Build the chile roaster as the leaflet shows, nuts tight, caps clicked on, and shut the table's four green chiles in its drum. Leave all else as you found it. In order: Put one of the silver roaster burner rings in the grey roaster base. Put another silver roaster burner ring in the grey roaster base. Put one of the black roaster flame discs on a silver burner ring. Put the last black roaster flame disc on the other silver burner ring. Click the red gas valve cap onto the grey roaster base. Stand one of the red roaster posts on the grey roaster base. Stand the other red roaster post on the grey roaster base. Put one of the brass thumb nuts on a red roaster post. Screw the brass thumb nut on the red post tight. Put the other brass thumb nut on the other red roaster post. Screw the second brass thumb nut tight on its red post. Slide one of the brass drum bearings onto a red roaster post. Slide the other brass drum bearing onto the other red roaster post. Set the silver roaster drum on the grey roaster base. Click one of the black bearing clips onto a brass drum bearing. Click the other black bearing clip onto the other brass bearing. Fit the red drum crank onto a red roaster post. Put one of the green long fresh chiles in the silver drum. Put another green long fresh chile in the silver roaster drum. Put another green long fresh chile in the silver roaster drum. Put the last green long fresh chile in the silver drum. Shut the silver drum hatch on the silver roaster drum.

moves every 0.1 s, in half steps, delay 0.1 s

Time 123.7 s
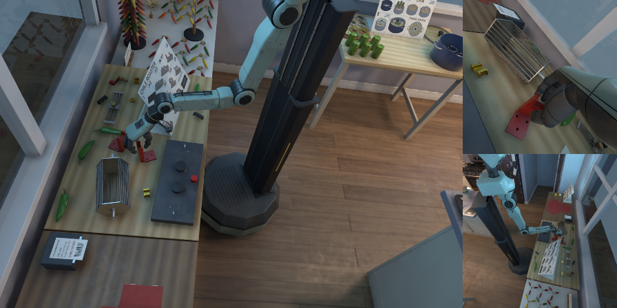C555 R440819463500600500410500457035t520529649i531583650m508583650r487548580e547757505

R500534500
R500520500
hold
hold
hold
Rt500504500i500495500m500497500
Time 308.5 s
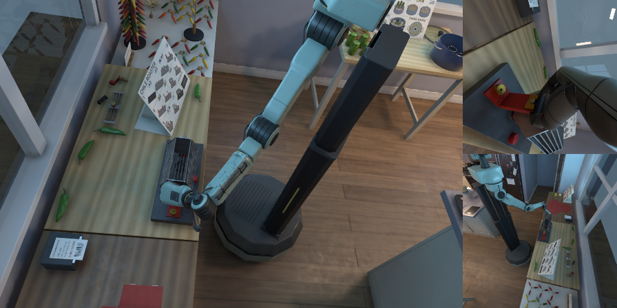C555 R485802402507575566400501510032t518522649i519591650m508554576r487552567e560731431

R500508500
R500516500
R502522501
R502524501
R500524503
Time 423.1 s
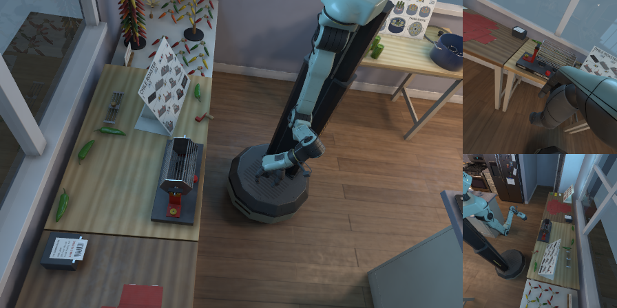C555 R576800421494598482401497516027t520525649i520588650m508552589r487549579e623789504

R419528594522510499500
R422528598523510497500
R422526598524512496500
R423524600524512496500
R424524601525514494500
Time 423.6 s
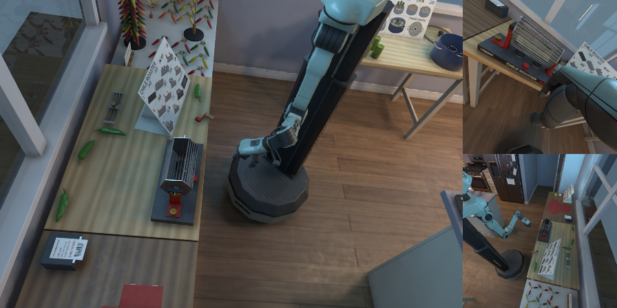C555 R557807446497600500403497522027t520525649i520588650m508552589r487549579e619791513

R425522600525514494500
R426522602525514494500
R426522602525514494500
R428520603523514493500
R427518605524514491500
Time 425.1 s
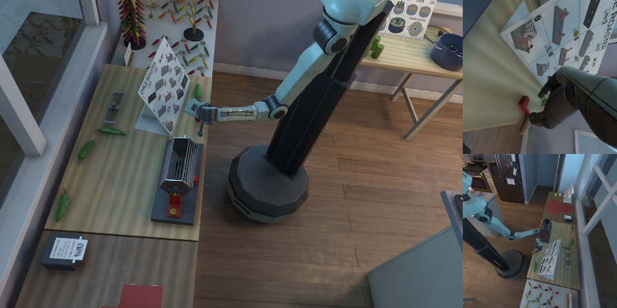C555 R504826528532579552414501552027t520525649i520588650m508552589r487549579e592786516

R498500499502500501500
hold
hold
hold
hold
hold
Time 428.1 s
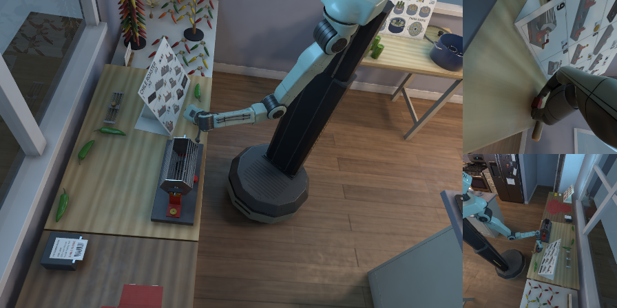C555 R503836530535576554415500553013t519535649i520580651m508552589r487549579e591785515

Rt501506498i501492497m500500497r500500497
Ri501493498m500499496
R500492500t500509498i501493498m500500496r500500496
R500472500497502501500m500500496r500500497
R498456499490502505500t500506499i501495499m500500496r500500497
R498454499478500513500t500505499m500500496r500501497
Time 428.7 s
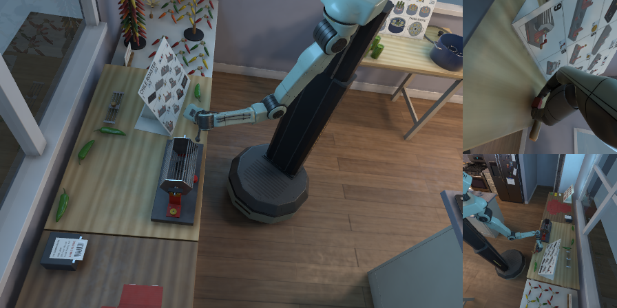C555 R503834530535577554416500554011t520535649i520578650m508553585r487549575e591785516

R500464500468500522500m500500498
R498474499457502528500
R498484499452502529500t500506499i500494499
R498488499451500531500t500507499
R500490500451500534500i501493498m500501499r500501499
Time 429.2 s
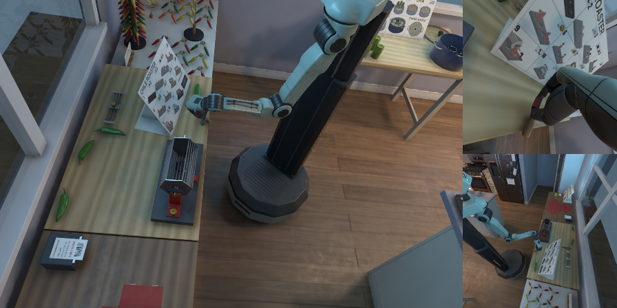C555 R502826528516596524416501554012t519535649i521578650m508553581r487550572e601789522

R500490500449502534500t501508498i501492498m500501498r500501498
R499492497450502533500m500501498
R499496497450500533500m500500498r500500498
R499498497450500533500
R499498497450502533500
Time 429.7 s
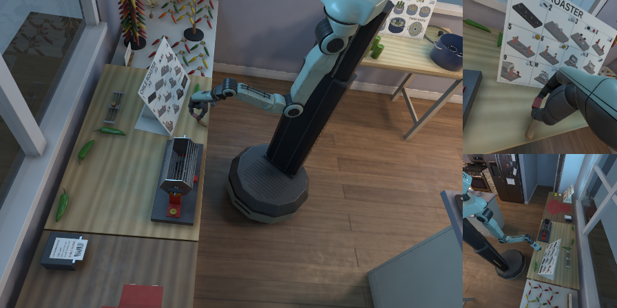C555 R500824525486596477416500554012t519535649i520578650m509554579r487551570e619792529

R498498499450502533500
R498498499453502530500
R499500497457502528500
R498502496461500525500
R497502498465500523500
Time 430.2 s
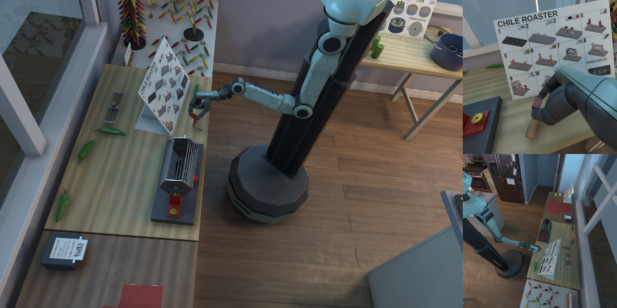C555 R499821522461569439416501555012t519535649i520578650m509553578r487551569e632792528

R498502499472502518500
R501502498481502512500
R501500498489502507500
R500500500
hold
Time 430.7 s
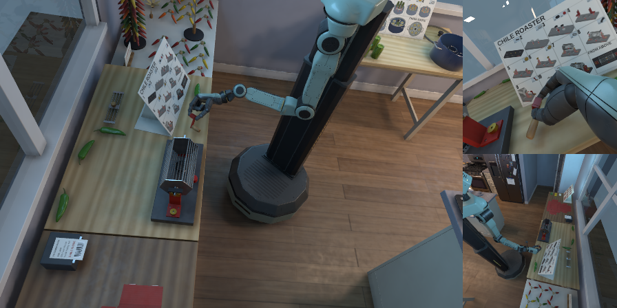C555 R498821521452547426417500555012t519535649i520578650m509553578r487551569e635792527

hold
hold
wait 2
R506510509t503507498
R512518519
R516522524
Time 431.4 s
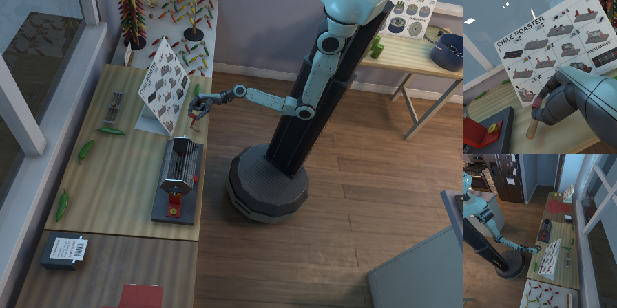C555 R498822522451547426417500555012t519535649i520578650m509553578r487551569e635792527

R516524524
R514524523504500498500
R514526520509500494500
R513528517513500489500
R509528512519500488500t499507499
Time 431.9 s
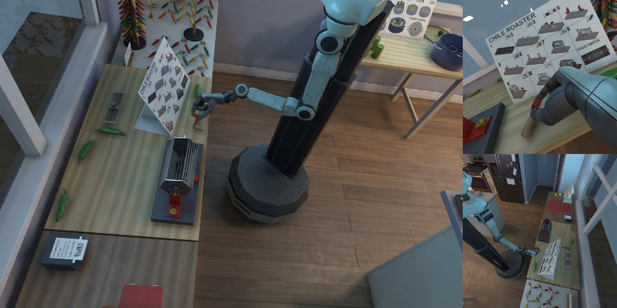C555 R502828529452550428417500555012t521535648i520578650m509553578r487551569e636792526

R505526508522500487500
R504526505520500486500
R502522504519500488500t500507499i501494499
R501516503515500490500t500505499i500496499m500500501r500500501
R502508501509500494500m500500502r500499502
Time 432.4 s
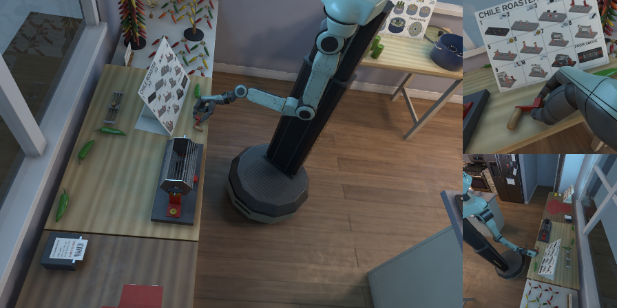C555 R504836531459567438417500555012t520535649i520578650m509553578r487551569e636792526

Rm500500503r500499503
hold
Ri501494499
Rt499504499i501496499
Rt499501500i500499500
R501502498t500499500i500501500m500500499
hold
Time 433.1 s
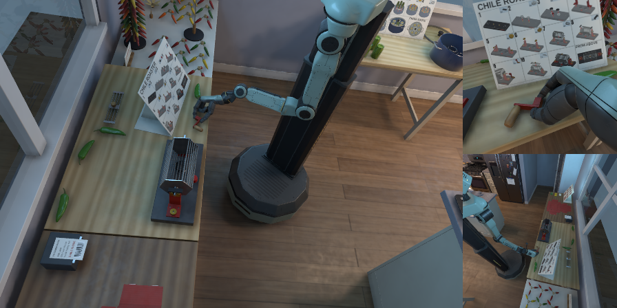C555 R504837532461571441417500555012t521535649i521578650m509553581r487550572e636792526

R501500498t500499500i500501500
Rt499499500i499502500
Rt500497500i499504500
Rt499492500i498508500m500500503r500499502
Rt499491499i499511499r500499504
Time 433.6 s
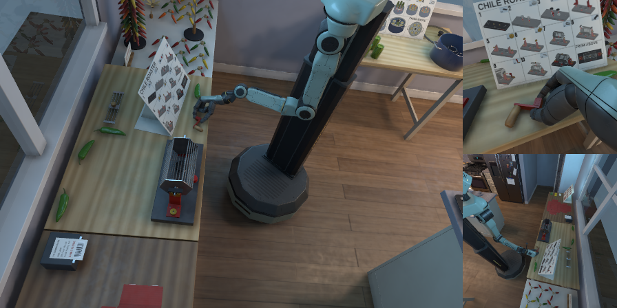C555 R505837531461571441417500555015t521533649i520580650m509553580r487550572e636792526

Ri499510499r500499505
Rt499498500i499507500m499499506r500500505
R500498500i499504500m499499506
R500480500i500499500m499500505r500500502
R500460500t500503499
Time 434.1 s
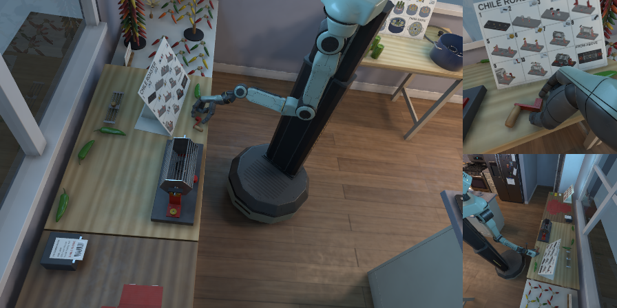C555 R505837531461571441417500555029t520524649i519592650m508552587r487549579e636792526

R497454498509490496500t500507499i501493500m500500498r500500498
R496462495519476493500t500499500i500500501m500500501r500500501
R495474490528464489500i500498501r500500501
R495484481536456487500i500499500
R497492475541454490500
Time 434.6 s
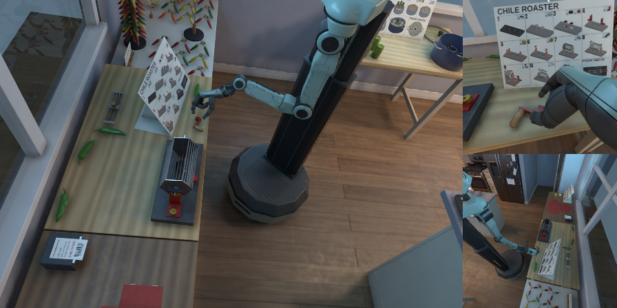C555 R505827530474580446409498541026t520526649i519590650m508552589r487548580e631792528

R499496474542452493500
R501494472542450497500
R501492472540452499500
R502494473540452503500
R504496474540452508500
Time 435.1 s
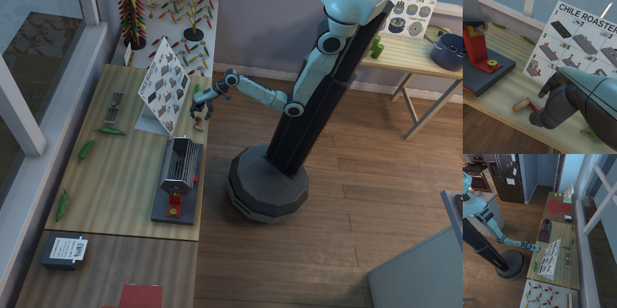C555 R506826524497597476400496496027t520524649i520588650m508552590r487548580e620792530

R504496474538452511500
R504496474538452514500
R507496474536452517500
R508494472534452521500
R508492472534454525500
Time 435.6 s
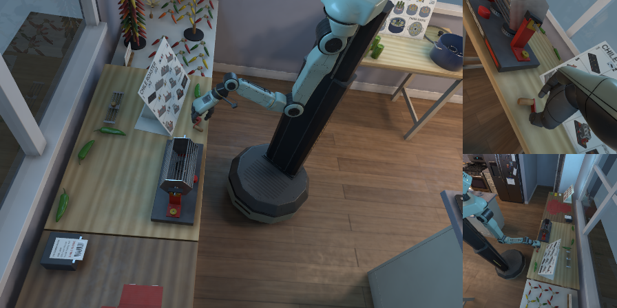C555 R506825519488599511414495450027t520524649i520588650m508552590r487548580e620792529

R508494475533454527500
R508502479527458526500
R507512485522464525500
R505516491516474519500
R504516498509484512500
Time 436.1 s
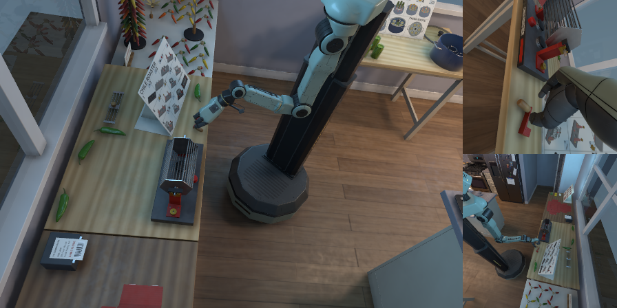C555 R507825513457586527442497419027t520524649i520588650m508552590r487548580e629793529

R503510499503492507500
hold
R500502500
R500502500500500500500
hold
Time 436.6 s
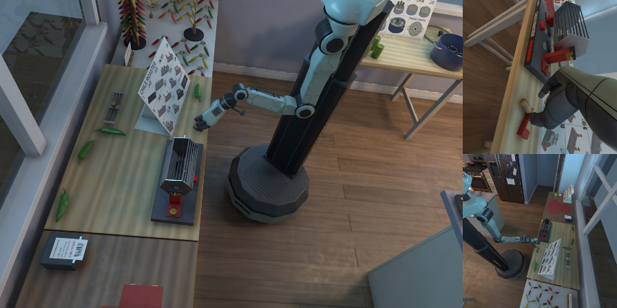C555 R507827513450582528449497414027t520524649i520588650m508552590r487548580e632792529

hold
hold
R500514500t500504500i500497500
R501528503t500505500i500496500
R502532501i500496500
R500530500t500501500i500499500
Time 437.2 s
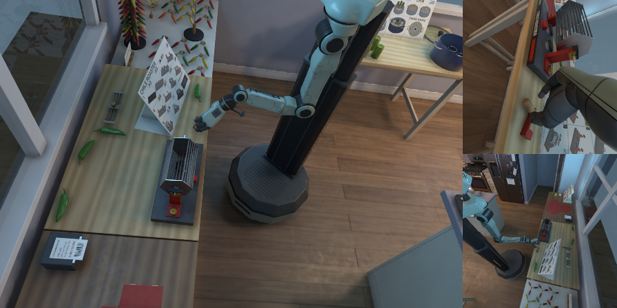C555 R507830513450582528449498414023t520527649i520586650m508552590r487548580e633792529

R500528500t500505499i500495499m500500497r500500497
R502524501t500501500i500498500m500501500r500500499
R502514501t500502500i500497500m501500500
Rt500498500i500501500m500500502r500500502
R500502500500498500500i499500500
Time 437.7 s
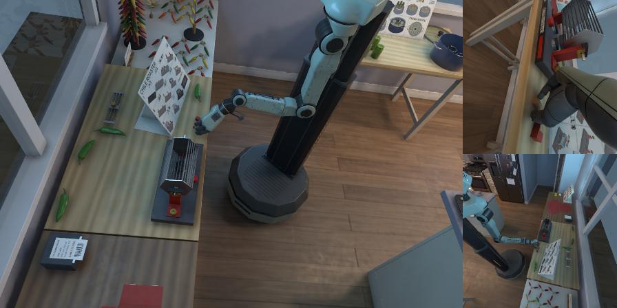C555 R507836513450582528448497414017t519532648i520583650m508552589r487548579e634792529

hold
R500502500t501497501
Rt501499501i500499500
Rt501503501i501496500
Rt501504500
Rt501505500i500496500
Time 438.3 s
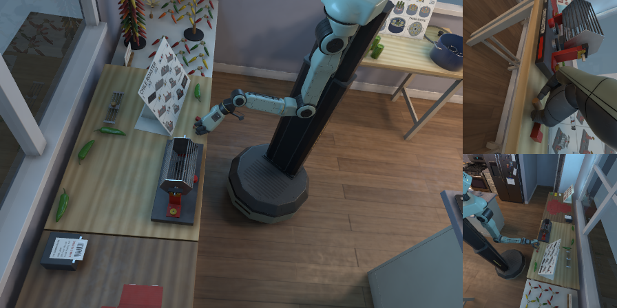C555 R507836513450582527449498414016t519532649i520581650m508552590r487548580e634792529

Rt501505500i500496500
Rt501505500i500496500
Rt501505500i500495500
Rt501505500i500495500
Rt501505500i501495500
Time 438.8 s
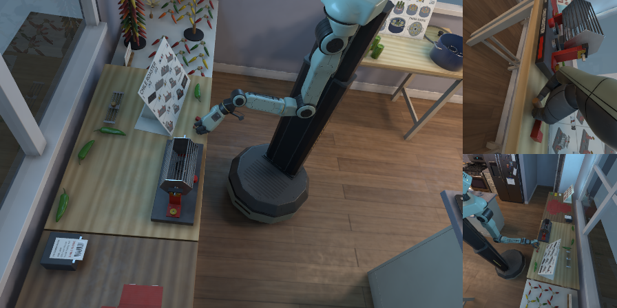C555 R507836513450582527449498414008t518537649i521576650m508552590r487548580e634792529

Rt501502499i500498499
Rt502514496i502486496m500500498r500500498
Rt504526490i505474490m500499496r500500496
R500498500t505535485i507466484
R500482500i506466485m500500496r500500496
R499462502499504497500t504530488i505469487m500500496r500500497
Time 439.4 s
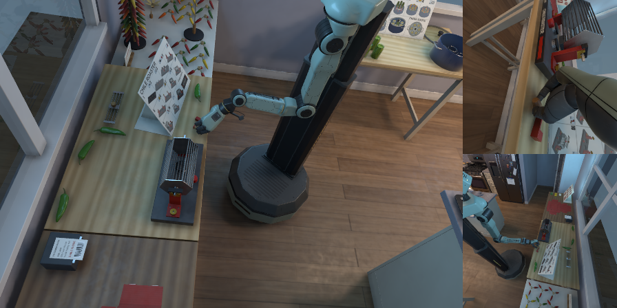C555 R507836513450582527449497414003t519540648i521573650m508552586r487549576e634792529

R496458502495518490500t503524492i504476491m500500496r500500497
R493466503489534479500t503518494i503481493m500500496r500500497
R489466507484546472500t503522492i504478492m500500496r500501497
R486466512482552468500t504526490i505474490m500500496r500501497
R485466517479556469500t504529489i505471488m500500497r500501497
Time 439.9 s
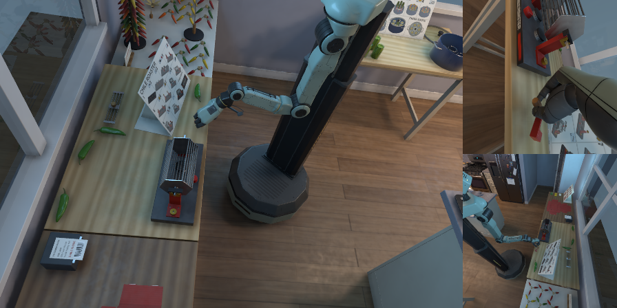C555 R507826515472591530427500431004t519540648i522574650m508552580r487549571e626793529

R486468519478556470500t505532487i505468486m500501497r500501497
R486472519479556473500t505533486i503466485
R486474519478558475500m500502499r500502499
R485476517476558474500i506467485
R484480514476558474500
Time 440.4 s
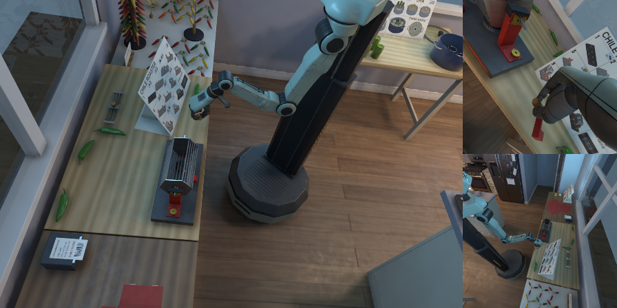C555 R505819519510599512403513478004t518540648i522573650m508554576r487551568e608791528

R485482510477558477500
R486484508477558479500
R488486504477558479500t507534486
R489486503475558480500
R488488500475558480500
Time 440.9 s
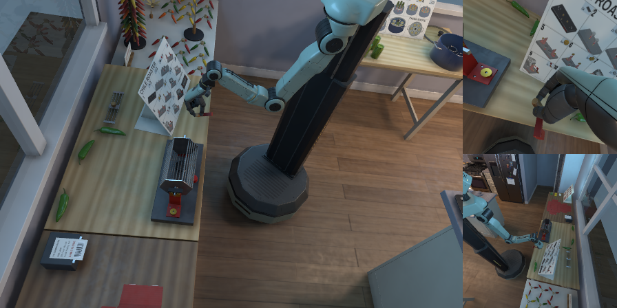C555 R502815520529593477410534526004t517541648i523573650m508554576r487552568e593787529

R489490495475560480500
R490492494474560482500
R492492493473558483500t509534486
R495492490473558483500
R496496488472558485500
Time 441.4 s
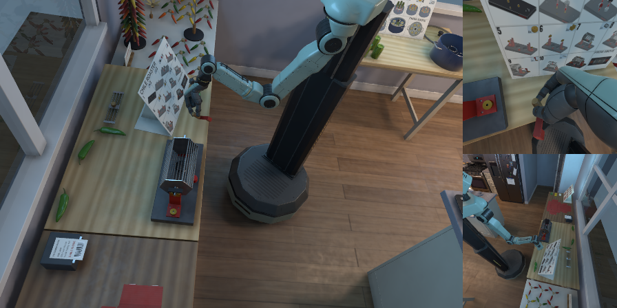C555 R499811517520577440443559557004t518540648i523573650m508554576r487552568e587784531

R495500485472558485500
R497504482471558487500
R496506479471560490500
R499510478471560490500
R501516475469558490500
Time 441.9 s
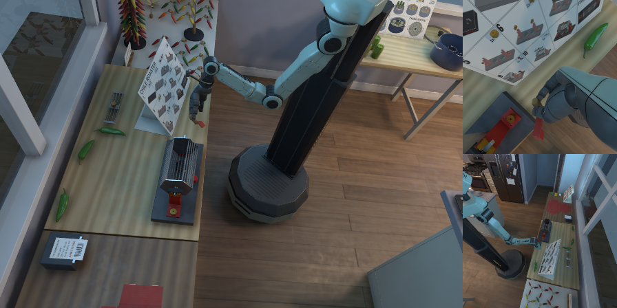C555 R496811511487556418485580558004t518540648i523573650m508554576r487552568e591786532

R502520473467558492500
R503522469466558494500
R504522467466558498500
R505522465467558501500t509534486
R506522464467558504500
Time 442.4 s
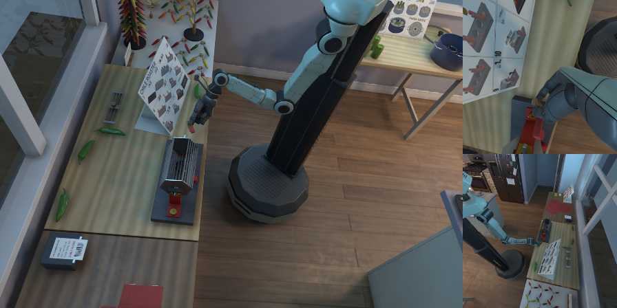C555 R494816503444533424515594529004t518540648i523573650m508554576r487552568e606790530

R505516465471550506500
R504510470474540508500
R503506480481528507500
R503502488490518505500
R500500493
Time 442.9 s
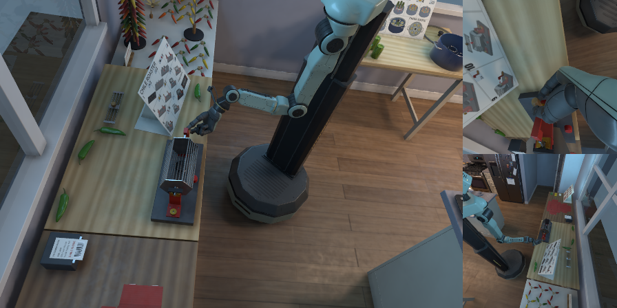C555 R494819496418514445516599500004t520540649i523573650m508554576r487552568e623792529

R499500497499502502500
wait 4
R500500500
hold
hold
R501498494500500504500
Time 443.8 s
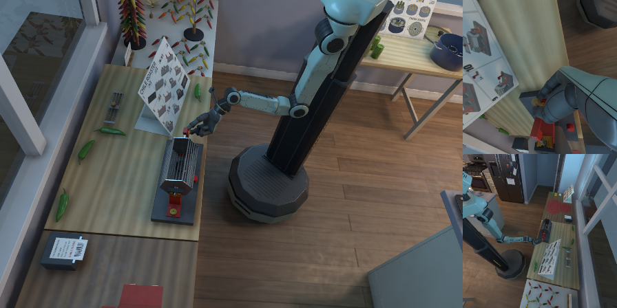C555 R494819495416513447515599499005t520540649i523573650m508554576r487552568e624792529

R502498489500500507500t508534485
R502498492500500507500
hold
R500500500
hold
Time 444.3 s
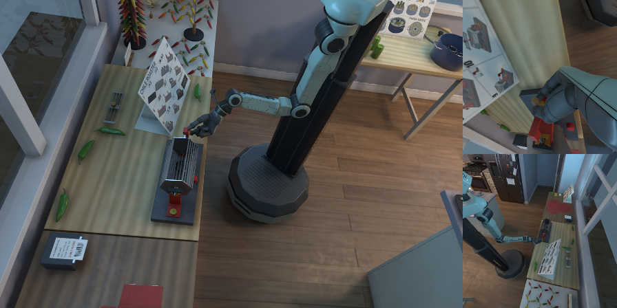C555 R494818494416509447511599499004t521540648i523573650m508554576r487552568e626793529

hold
hold
hold
R500504493502500508500
R500510488502502515500
